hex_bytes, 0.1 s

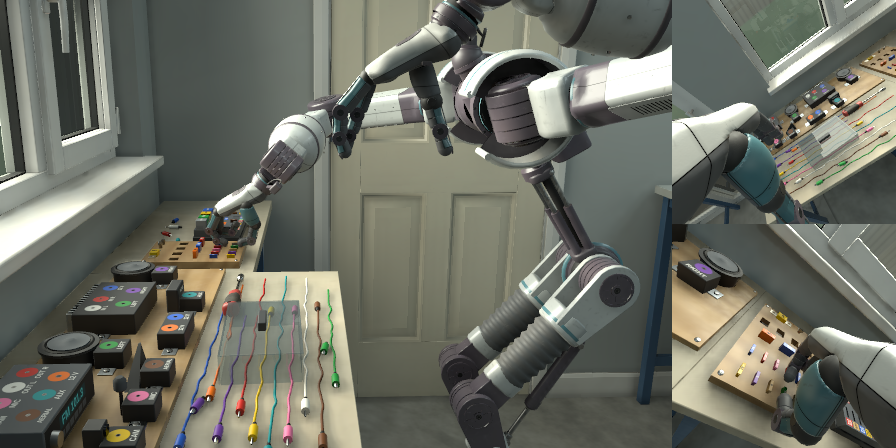R -259 461 1569, -5 99 9, -100 -5 4, 10, tips 24 37 133, 26 80 136, 9 54 92. L 85 118 921, 0 100 0, 100 0 -1, 119, tips 22 14 152, 30 -130 154, 6 -130 154. Base. Camera 487, 0 25 97, 100 0 0

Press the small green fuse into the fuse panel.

800800800800800800EAF800800800800800800800800800800800800800800800000800800800800800800800800800800800800
